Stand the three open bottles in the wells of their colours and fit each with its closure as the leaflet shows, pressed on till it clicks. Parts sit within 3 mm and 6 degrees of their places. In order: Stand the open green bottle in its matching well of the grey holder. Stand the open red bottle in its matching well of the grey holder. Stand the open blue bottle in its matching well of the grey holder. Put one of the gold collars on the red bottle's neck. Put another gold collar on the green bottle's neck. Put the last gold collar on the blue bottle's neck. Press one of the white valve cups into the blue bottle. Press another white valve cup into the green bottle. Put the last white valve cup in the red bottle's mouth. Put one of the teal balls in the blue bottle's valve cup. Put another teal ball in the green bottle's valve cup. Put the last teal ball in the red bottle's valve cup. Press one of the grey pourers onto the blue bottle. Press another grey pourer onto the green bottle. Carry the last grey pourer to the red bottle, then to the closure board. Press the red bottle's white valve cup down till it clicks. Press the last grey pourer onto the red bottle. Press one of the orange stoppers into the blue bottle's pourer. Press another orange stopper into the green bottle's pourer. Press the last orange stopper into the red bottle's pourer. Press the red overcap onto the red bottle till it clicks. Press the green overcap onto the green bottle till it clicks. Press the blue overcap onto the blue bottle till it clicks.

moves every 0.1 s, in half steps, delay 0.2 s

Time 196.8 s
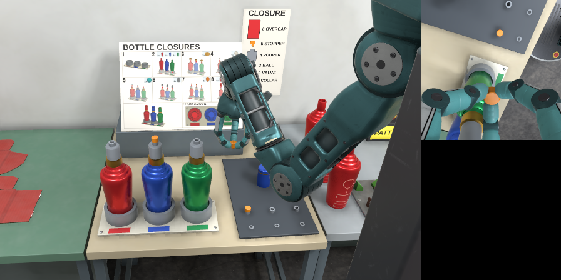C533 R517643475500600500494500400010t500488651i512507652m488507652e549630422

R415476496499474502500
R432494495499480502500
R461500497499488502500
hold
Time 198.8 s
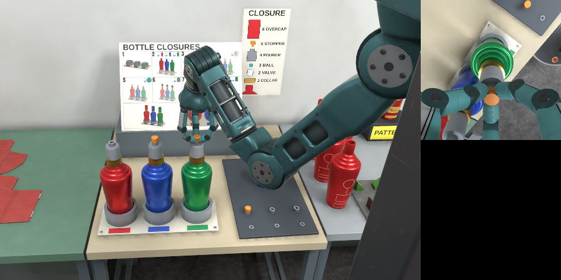C533 R497641474500600500516500401010t500488651i512507651m488507651e539625424

R500492500
hold
hold
hold
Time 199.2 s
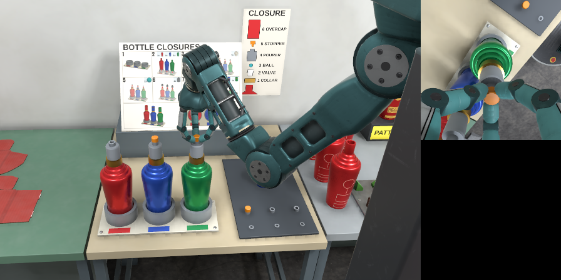C533 R497641474500600500516500401010t500488651i512507651m488507651e539625424

hold
R500494500
R500492500
hold
hold
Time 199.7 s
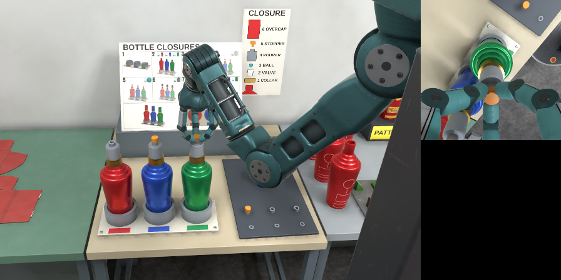C533 R497641474500600500516500401010t500488651i512507651m488507651e539625424

hold
R500484500
R500474500
R500480500
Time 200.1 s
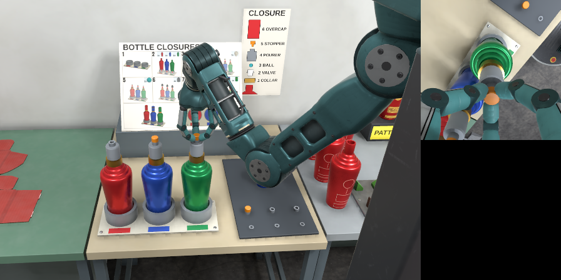C533 R497638474500600500516500401010t500488651i512507651m488507651e538624424

R503488499
hold
hold
R500498500
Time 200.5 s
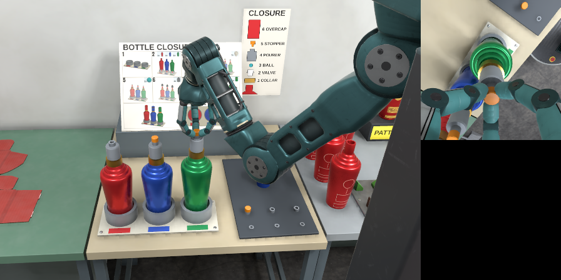C533 R497637474500600500516500401010t500488651i512507651m488507651e537623425

R500500500
R499506496
R500516494
R502520494
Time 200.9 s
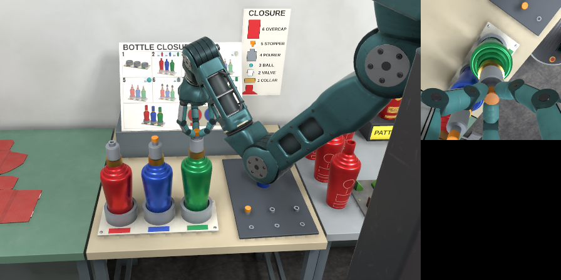C533 R497638474500600500516500401010t500488651i512507651m488507651e537624425

R501520498
R500520500
R501520498
R501520498
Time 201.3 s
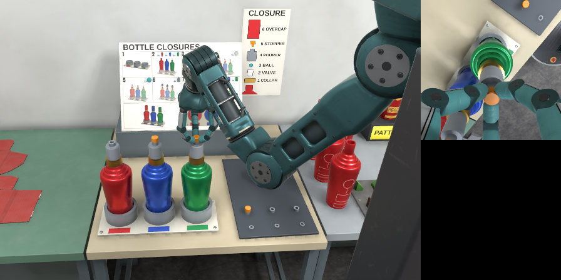C533 R497641474500600500516501401010t500488651i512507651m488507651e539625423

R500520500
hold
hold
R500512500t500518490i476486484m523486484
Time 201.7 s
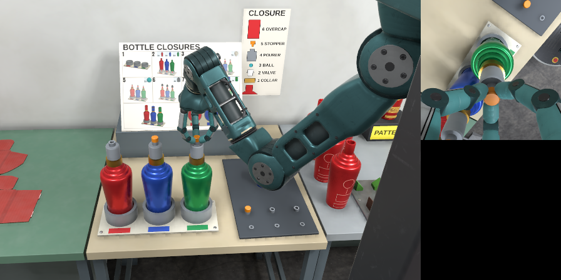C533 R497642474499600501516501401010t500488651i512507651m488507651e539625423

R500504500t500500501i499500500m501500500
R500502500t500499500i501500500m499500500
R500502500t500499500m499500500
R501500498t500499499i501500500m499500500
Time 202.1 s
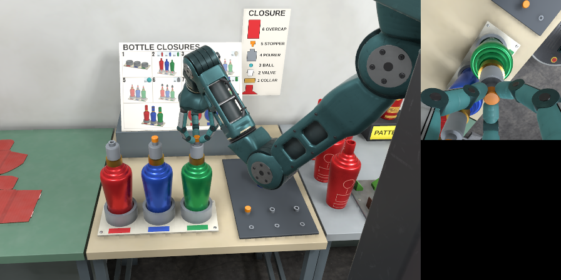C533 R497641474500600500516500401014t500486652i514508652m486508652e539625423

R501496498t500498499i501501499m499501499
R500480500t500494500i504503500m495503500
R502464501t500493500i505503500
R512464496t500495501i504502501
